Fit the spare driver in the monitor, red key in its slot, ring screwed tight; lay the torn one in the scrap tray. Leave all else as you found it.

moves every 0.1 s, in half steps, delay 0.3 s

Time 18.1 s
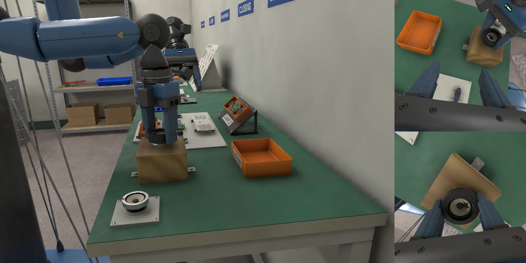C518 R477555405500600500591500458056e398490395 L491533445516570430402500478067e404509478

R500498500500390500500
R500498500500388500500
R500498500500388500500
R500498500500390500500
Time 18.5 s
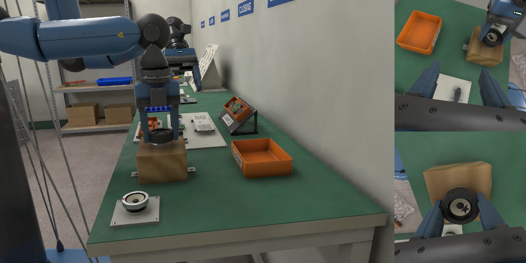C518 R477555405500600500592500539056e398489395 L491533445516570430402500478067e404509478

R500498500500390500500
R500498500500390500500
R500498500500390500500
R500498500500390498500
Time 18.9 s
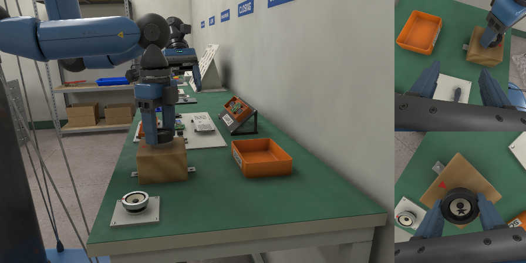C518 R477554405500600500522500597056e398489395 L491533445516570430402500478067e404509478

R500498500500390498500
R500498500500390500500
R500498500500390500500
R500498500500390500500
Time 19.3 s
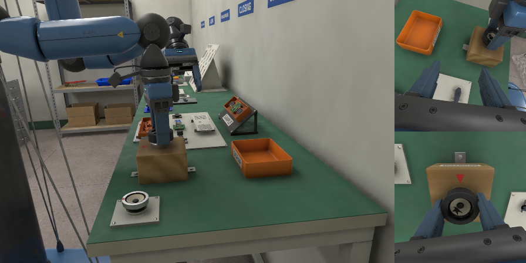C518 R477554405500600500452500588056e398490395 L491533445516570430402500478067e404509478

R500498500500390500500
R500498500500390500500
R500498500500388500500
R500498500500388500500
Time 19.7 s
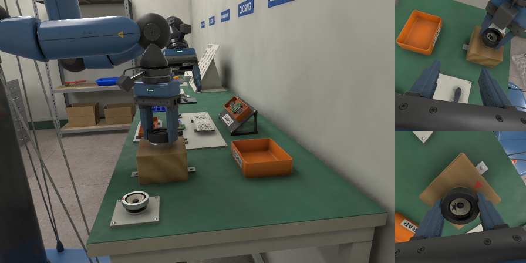C518 R477554405500600500403500523056e398489395 L491533445516570430402500478067e404509478

R500498500500390500500
R500498500500390500500
R500498500500390500500
R500498500500394500500
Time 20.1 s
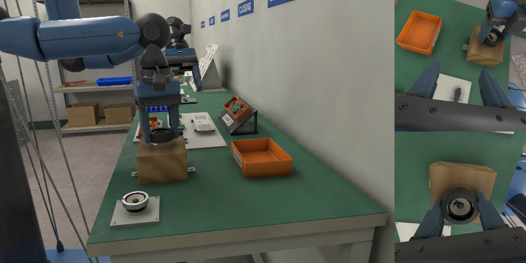C518 R477554405500600500424500435056e398490395 L491533445516570430402500478067e404509478

R500498500500416500500
R500498500500440500510
R500498500500466500500
R500498500500492500500
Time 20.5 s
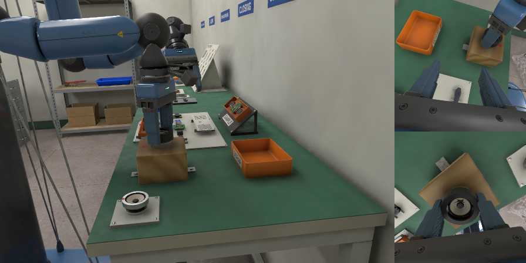C518 R477554405500600500478500402056e398490395 L491533445516570430402500478067e404509478

R498500500500530500500
R498500500500564500500
R498500500500590500500
R500500500500604500500
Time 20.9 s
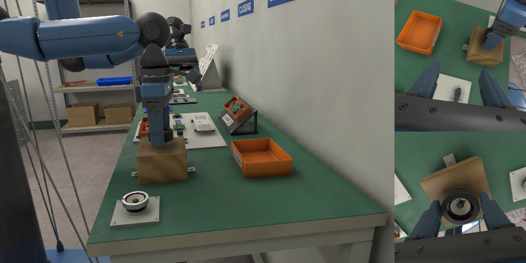C518 R477554405500600500484500401066e398490395 L491533445516570430402500478067e404509478

R500500500500608500500
R500498500500610500500
R500500500500610500500
R500500500500610500500
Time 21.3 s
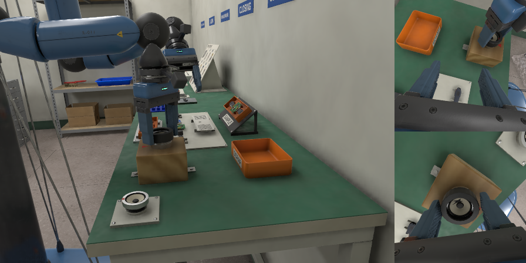C518 R477554405500600500422500438066e398490395 L491533445516570430402500478067e404509478

R498500501500610500500
R498498501500610500500
R500500500500610500500
R500500500500610500500
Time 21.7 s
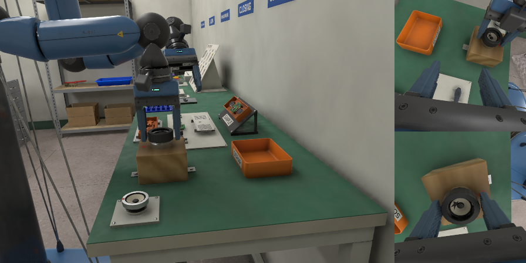C518 R477554405500600500401500517066e398490395 L491533445516570430402500478067e404509478

R500500500502610500500
R500498500500610500500
R500498500500610500500
R500500500500610500500
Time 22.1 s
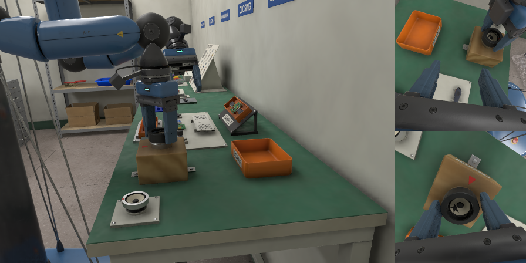C518 R477554405500600500446500584066e398490395 L491533445516570430402500478067e404509478

R498500500500610500500
R500500500500610500500
R500500500500610498500
R500498500500610498500
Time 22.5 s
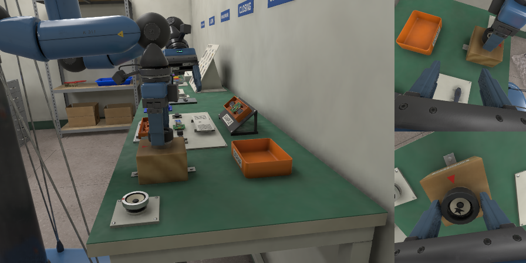C518 R477554405500600500526500596066e398489395 L491533445516570430402500478067e404509478

R498498500500610500500
R500500500500610500500
R500500500500610500500
R500500500500610500500
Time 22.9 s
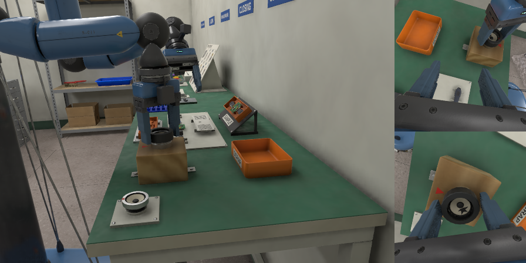C518 R477554405500600500593500536066e397490395 L491533445516570430402500478067e404509478

R500500500500610500500
R500500500500610500500
R500498500500610498500
R500498500500606498500
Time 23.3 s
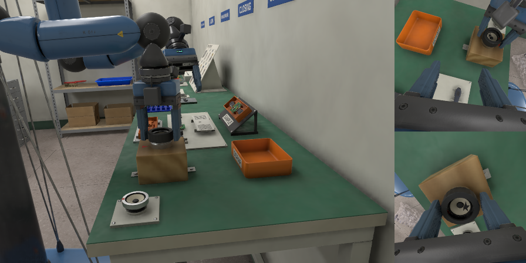C518 R477554405500600500593500464066e398489395 L491533445516570430402500478067e404509478

R498500500500586500500
R498500500500560500500
R500500500500532500500
hold
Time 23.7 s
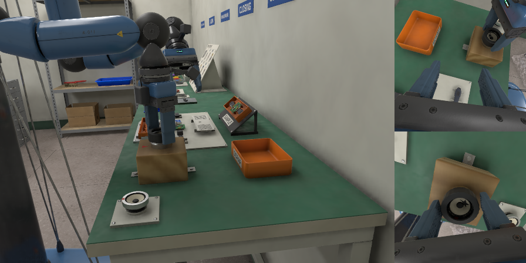C518 R477554405500600500543500410066e398490395 L491533445516570430402500478067e404509478

hold
R500498500500498500476
hold
hold
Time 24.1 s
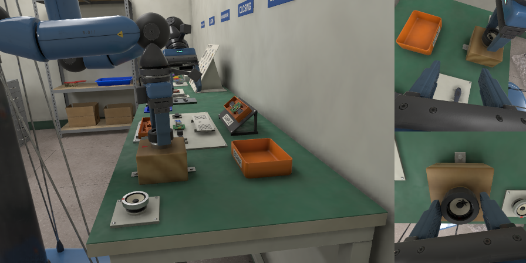C518 R477554405500600500530500405066e398490395 L491533445516570430402500478067e404509478

hold
hold
hold
hold
hold
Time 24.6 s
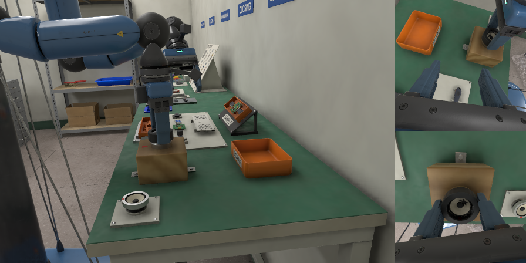C518 R477554405500600500531500405056e398490395 L491533445516570430402500478067e404509478

R500500500500470500500
R500500500500436500500
R500500500500410500500
R500500500500396500500
R500500500500392500500
R500500500500390500500
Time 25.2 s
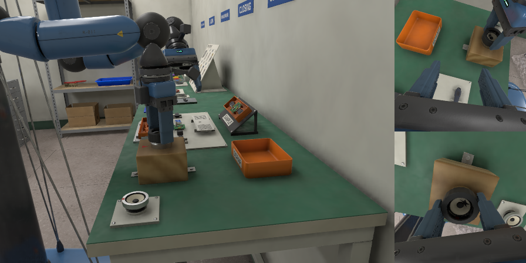C518 R477554405500600500574500433056e398490395 L491533445516570430402500478067e404509478

R500500500500390500500
R500500500500390500500
R500500500500390500500
R500500500500390500500
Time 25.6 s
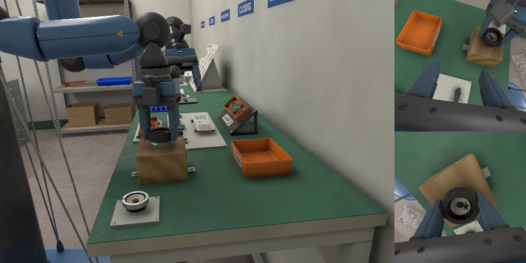C518 R477554405500600500600500499056e398490395 L491533445516570430402500478067e404509478

R500500500500390500500
R500500500500390500500
R500500500500390500500
R500500500500390500500
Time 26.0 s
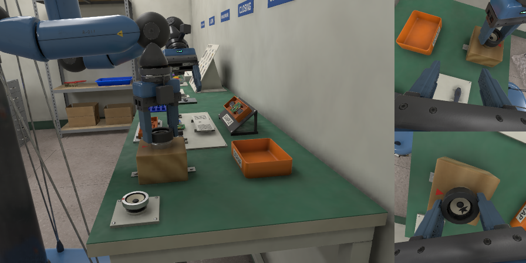C518 R477554405500600500568500573056e398490395 L491533445516570430402500478067e404509478

R500500500500388500500
R500500500500388500500
R500500500500390500500
R500500500500390500500
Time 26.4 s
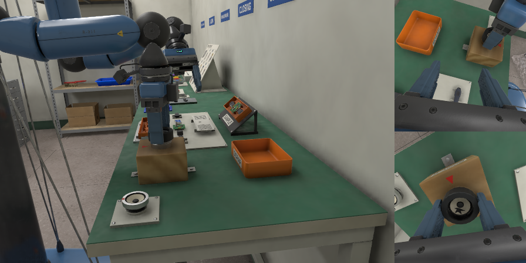C518 R477554405500600500491500600056e398489395 L491533445516570430402500478067e404509478

R500500500500390500500
R500500500500390500500
R500500500500390500500
R500500500500390500500
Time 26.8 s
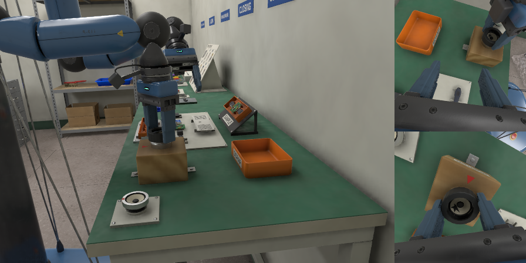C518 R477554405500600500420500561056e398489395 L491533445516570430402500478067e404509478

R500500500500390500500
R500500500500388500500
R500500500500388500500
R500500500500390500500
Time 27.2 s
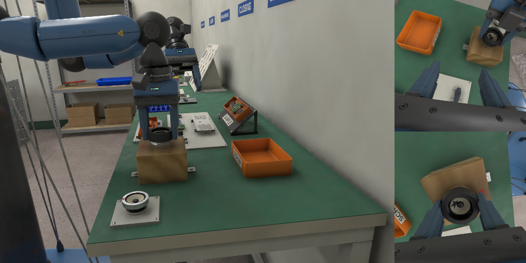C518 R477554405500600500402500482056e398489395 L491533445516570430402500478067e404509478

R500500500500390500500
R498500500500394500500
R498500500500416500500
R500500500500442500500
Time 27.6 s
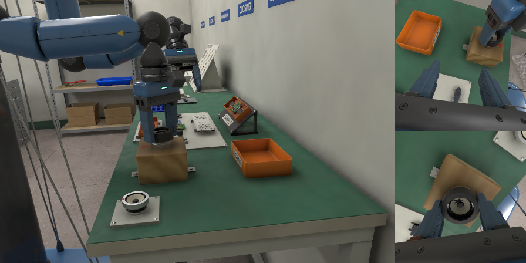C518 R477554405500600500448500415056e398489395 L491533445516570430402500478067e404509478

R500496500500468500500
R500492500500486500500
R500492500
hold
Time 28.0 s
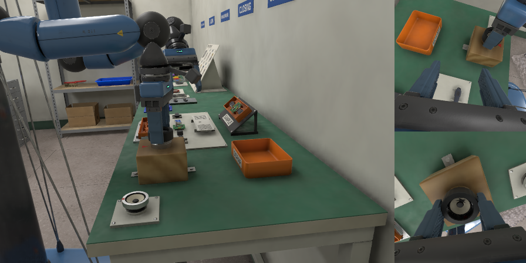C518 R477553405500600500493500400056e398490395 L491533445516570430402500478067e404509478

hold
hold
R500484500 L493504484500496500500
R499466498500500498500 L485508466500492500500
R493454478497506493500 L474514443500486500500
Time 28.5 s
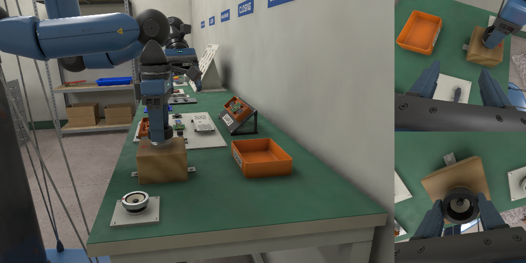C518 R477552405500600500494500400056e398490395 L491533445516570430402500478067e404509478

R489452452495512487500 L466518424500482500500
R485458431494516480500 L461520411500478500500
R484468420493520476500 L460522407500478500500
R483472416494522474500 L462524407500478500500
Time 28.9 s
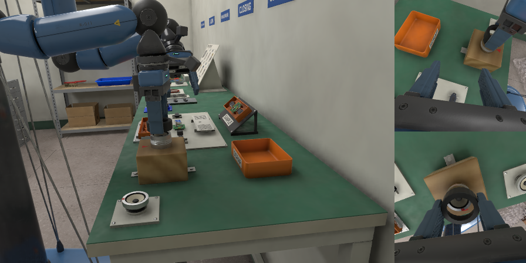C518 R476545402504600499491499400056e393493393 L487536435521570432404500471067e394509478

R483474416494522474500 L467526410498478500500
R484474418494520474500 L479532423498484500500
R484474418496520472500 L490538438498490500500
R483474416498520473500 L502536457498494500500
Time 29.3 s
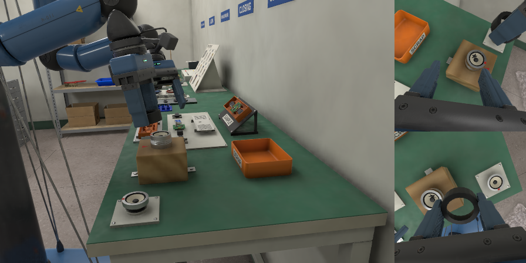C518 R473537384522597493476498403056e381500388 L479541415532571437411500455067e387507485

R483472416499520471500 L508530475
R482472418499518471500 L507518489
R482472420499518471500
R484474427500516473500
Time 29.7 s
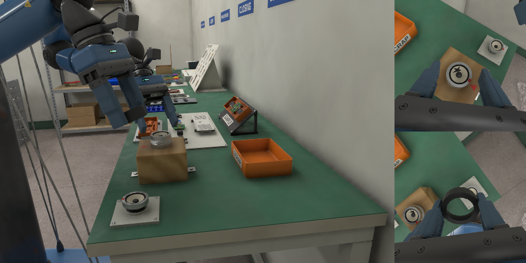C518 R469532366540591486461503408056e369505384 L478549404536570438414500449067e391508485

R486476437501514478500
R489482452500510484500
R493490468501508488500
R498494483
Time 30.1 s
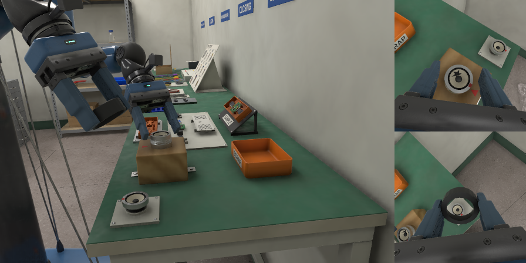C518 R465526349556581480451512414056e360507382 L478550403536570438414500449067e392508485

hold
hold
hold
L500500500500500500465
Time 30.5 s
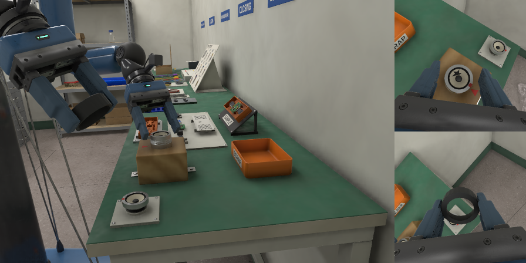C518 R464524343560577478448516416056e358507382 L478550403536570438414500449067e392508485

R500500500
hold
hold
hold
hold
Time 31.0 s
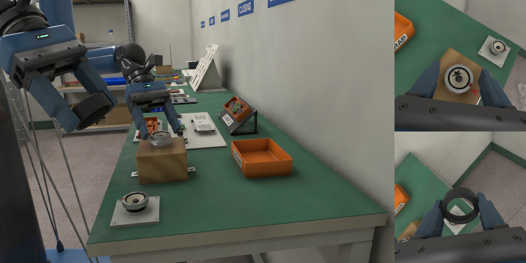C518 R464524343560577478448516416056e359507382 L478550403536570438414500449054e392508485

L500490500
L500474500
L512464503500498500500
L534460506500494500500
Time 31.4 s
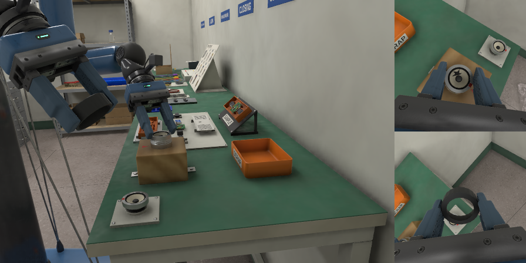C518 R464524343560577478448516416056e359507382 L478550403536570438414500449046e392508485

L560472508502488500500
L586496512502482500500
L600514513502480500500
L602518513502480500500
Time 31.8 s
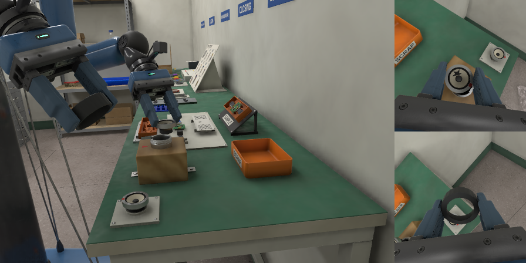C518 R464524343560577478448516416056e359507382 L485542404539570440416500445046e396509482

L599518515500480500500
L599518515500480498500
L599518515500480498500
L599518515500478498500
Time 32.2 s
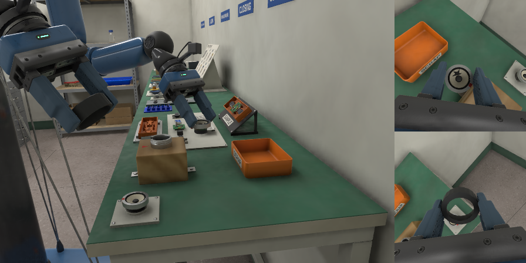C518 R464524343560577478448516416056e359507382 L507546407547571447425499433046e409509474

L593520515499480498500
L583524513499484498500
L561526510500488500500
L532526505500492500500
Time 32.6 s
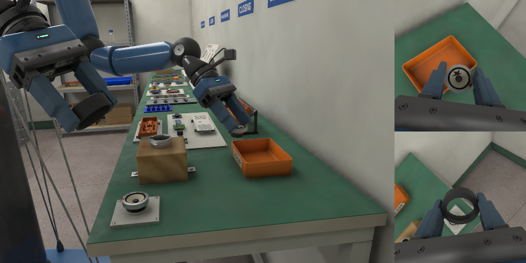C518 R464524343560577478448516416056e359507382 L529551410555570454436500423046e423506468

L512520501
L502508500
hold
L498500500
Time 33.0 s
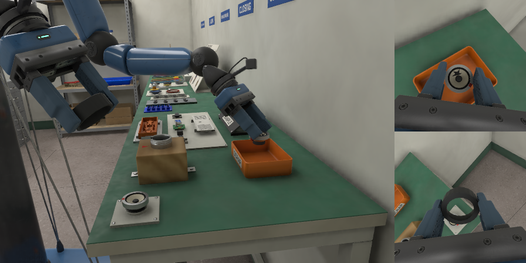C518 R464524343560577478448516416056e359507382 L538556411558570458441500419046e431503466

hold
L500506500
L500520500
L500532500
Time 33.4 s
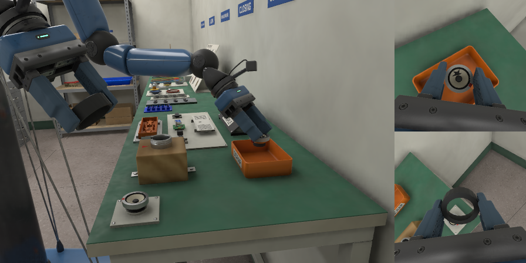C518 R464524343560577478448516416056e359507382 L538556411558570458441500419046e431503466

L500542498
L500540500
L498530500
L500518500500500500513
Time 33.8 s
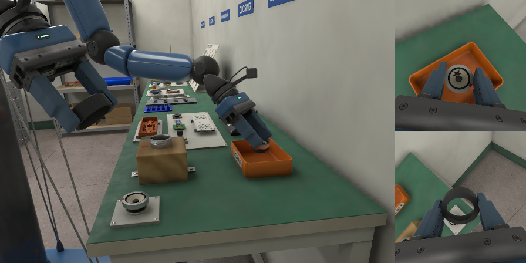C518 R464524343560577478448516416056e359507382 L538563411558570458441500419046e432503465

hold
hold
L498500501
hold
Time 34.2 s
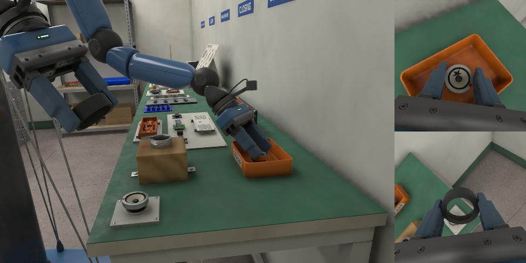C518 R464524343560577478448516416056e359507382 L538568411558570458441500419049e434502465

hold
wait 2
L500480500
L495460497
L477450482502508500500
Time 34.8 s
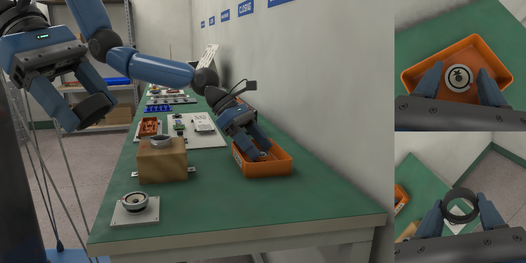C518 R464524343560577478448516416056e359507382 L538568411558570458441500419059e434502465

L454452467503516503500
L430470449505524503500
L412490436505530505503
L405500431505534505500
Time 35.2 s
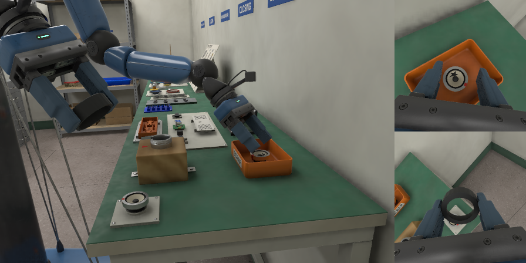C518 R464524343560577478448516416056e359507382 L535560408556571456438500422059e429504466

L405502431503536503500
L405502431501536502500
L403502430501534502500
L405500431500534502500
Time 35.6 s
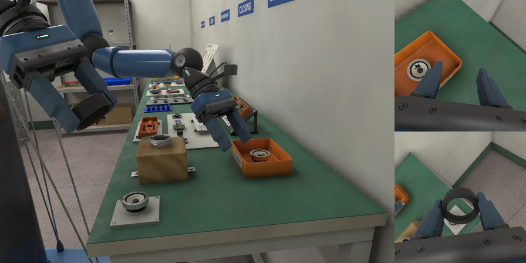C518 R464524343560577478448516416056e359507382 L516557395542574448422501438062e421506466

L405500433498536501500
L405498431496536501500
L405500431494534501503
L410504436492532500500
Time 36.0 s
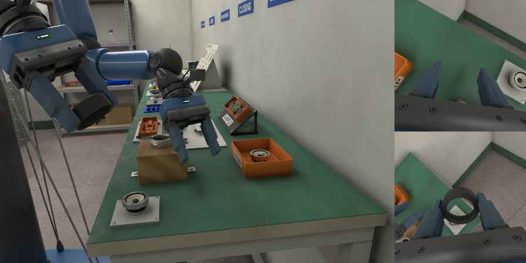C518 R464524343560577478448516416056e359507382 L495558380527575440408501460062e417507465

L422510445492528498500
L449518464496518499500
L473522482498510500500
L491514494
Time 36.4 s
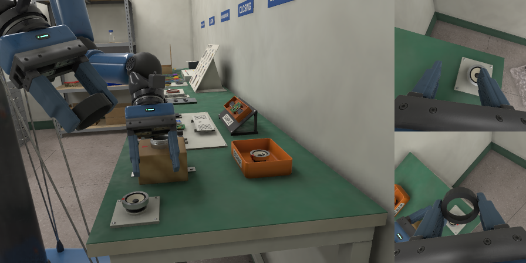C518 R464524343560577478448516416056e359507382 L475558365511572432401500484065e414507464

L498506500
hold
hold
L500510500
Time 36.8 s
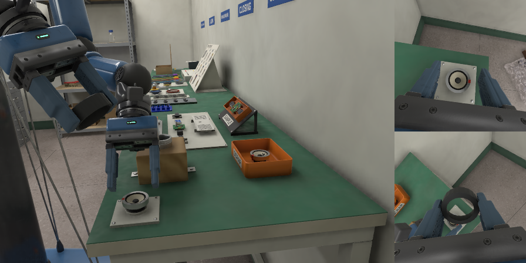C518 R464524343560577478448516416056e359507382 L469562361507571430400500491065e415507463

L500522500
L500524500
L500522502
L498514501
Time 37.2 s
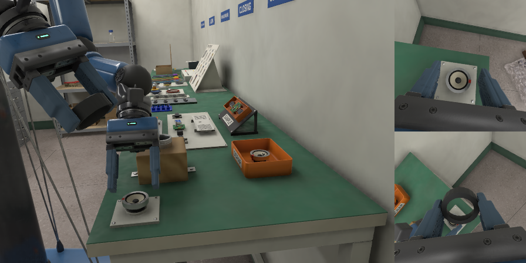C518 R464524343560577478448516416056e359507382 L469564361507571430400500491065e415507462

hold
hold
L500498500500500500467
hold
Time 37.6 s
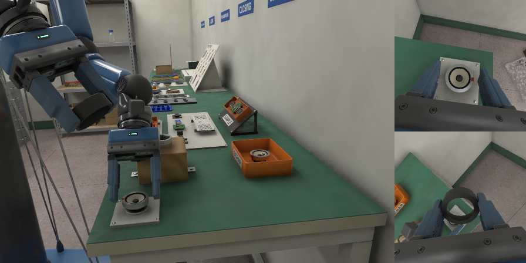C518 R464524343560577478448516416056e359507382 L469568361507571430400500491065e415507462

hold
hold
hold
hold
hold
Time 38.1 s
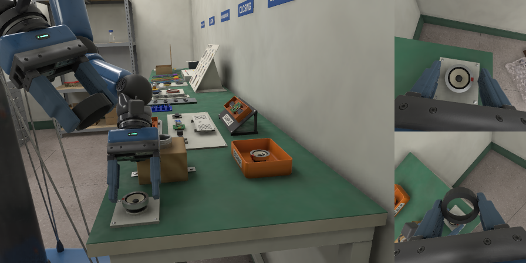C518 R464524343560577478448516416056e359507382 L469567361507571430400500491055e415507462

hold
L500484500
L501468504
L503454521
L507446543
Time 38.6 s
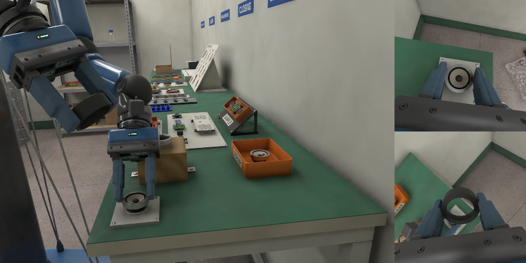C518 R464524343560577478448516416056e359507382 L469567361507571430400500491046e415507462

L512444564
L515448577
L516450582
L518452582
